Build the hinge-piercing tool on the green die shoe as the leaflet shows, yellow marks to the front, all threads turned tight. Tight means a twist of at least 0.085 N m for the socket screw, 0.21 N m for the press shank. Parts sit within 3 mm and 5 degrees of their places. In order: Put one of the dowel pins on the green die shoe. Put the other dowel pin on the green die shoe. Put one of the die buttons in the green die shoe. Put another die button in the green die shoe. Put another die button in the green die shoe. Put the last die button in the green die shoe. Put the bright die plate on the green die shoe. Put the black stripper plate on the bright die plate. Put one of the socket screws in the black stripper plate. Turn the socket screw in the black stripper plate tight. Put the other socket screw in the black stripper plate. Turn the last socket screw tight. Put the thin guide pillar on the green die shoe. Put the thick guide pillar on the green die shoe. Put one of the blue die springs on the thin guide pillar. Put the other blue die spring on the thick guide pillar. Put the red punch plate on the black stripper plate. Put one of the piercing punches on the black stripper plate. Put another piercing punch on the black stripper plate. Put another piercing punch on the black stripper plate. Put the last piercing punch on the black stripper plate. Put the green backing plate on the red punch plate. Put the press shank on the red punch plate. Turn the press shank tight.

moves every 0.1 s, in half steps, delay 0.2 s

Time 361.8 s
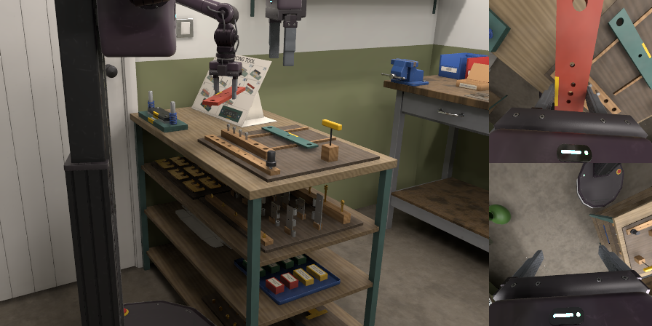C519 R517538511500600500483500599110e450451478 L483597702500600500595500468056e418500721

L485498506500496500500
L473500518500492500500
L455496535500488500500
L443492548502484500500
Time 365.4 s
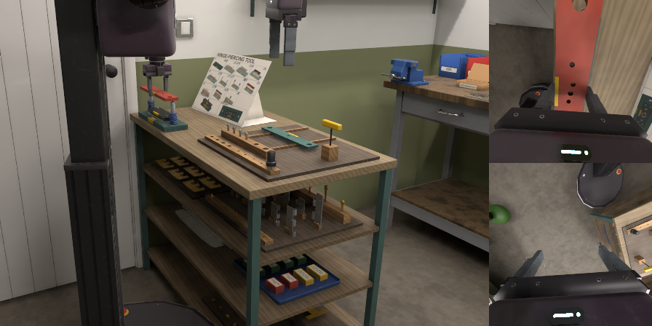C519 R516538511500600500483500599110e450451478 L411609773500600500587500549056e388504711

L499500496
L499500496
L499502496
L500506498
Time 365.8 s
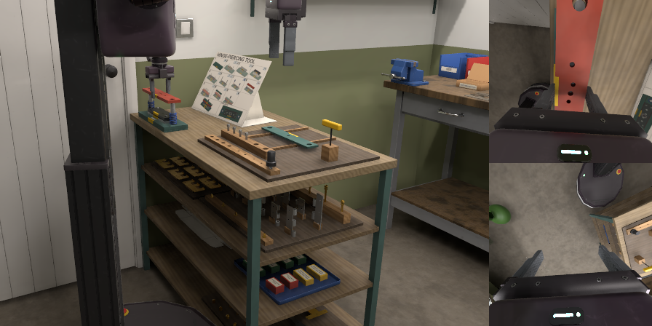C519 R516538511500600500483500599110e450451478 L412612773500600499587501550056e389504712

L498512498
L498516498
L500516498
L498514498
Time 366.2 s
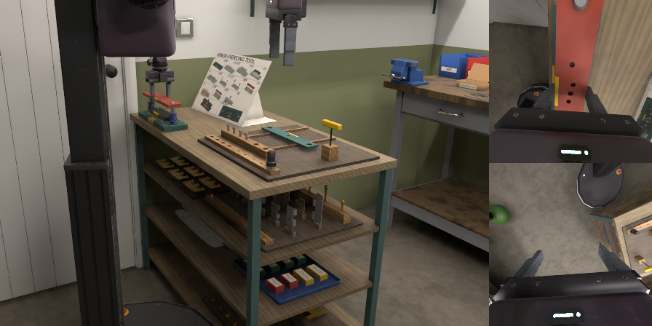C519 R516538511500600500483500599110e450451478 L412617773500600499587500550056e392506713

L498508498
L500502498
L497496497
hold
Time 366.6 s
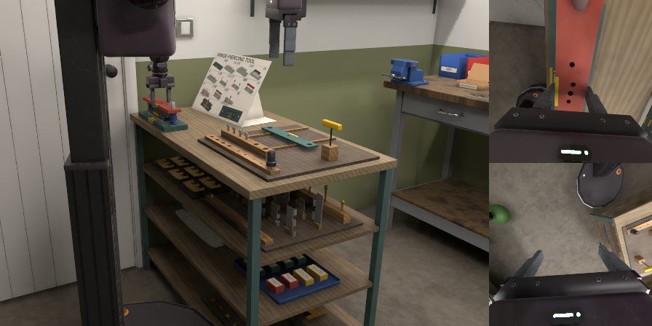C519 R516538511500600500483500599110e450451478 L412622773500600499587501550056e395507715

hold
hold
L497492497500500502516
hold
hold
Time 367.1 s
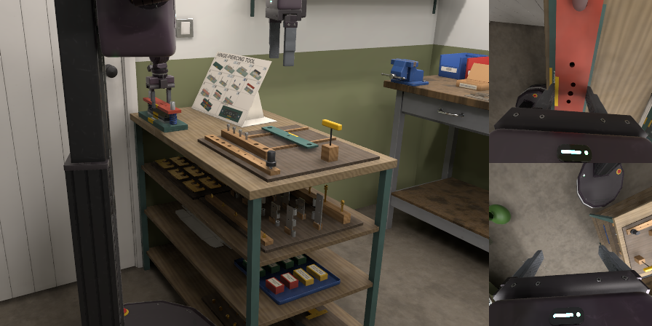C519 R516538511500600500483500599110e450451478 L412622773500600500587500550056e395507715

hold
hold
hold
L500488498
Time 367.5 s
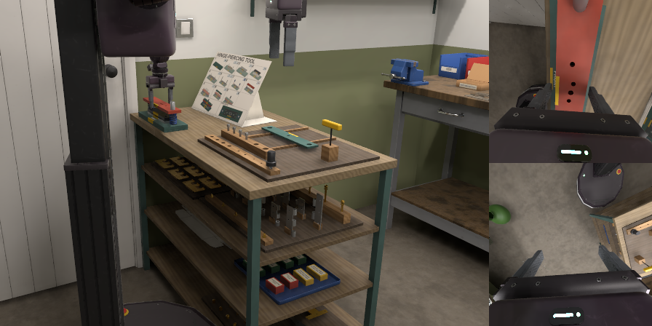C519 R516538510500600500483500599110e450451478 L412621773499600500587501550072e395507715

L500468500
L506450492500504500460
L519440483500510500460e471486488
L545452471500522500460e479490488
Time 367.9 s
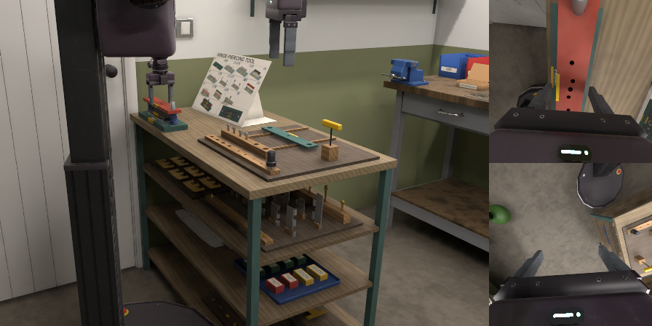C519 R516538511500600500483500599110e450451478 L413615773499600500587501549072e392505713

L578480455500540500460
L600500444500552500472
L611506440500554500500
L609506432498552500500e535500517
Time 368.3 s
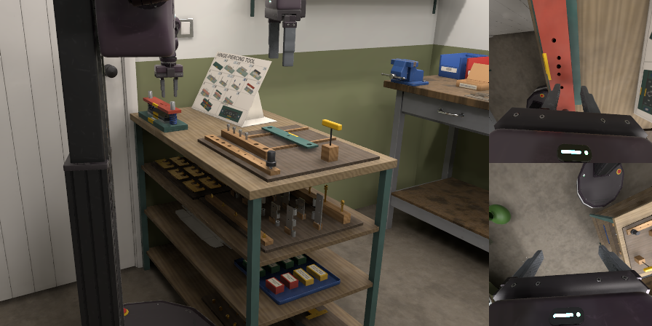C519 R516538511500600500483500599110e450451478 L428610764499600501597501523030e391502713

L606506424498550500500e539502518
L596504418500548498500
L589504412500548498500
L587506406500554500500
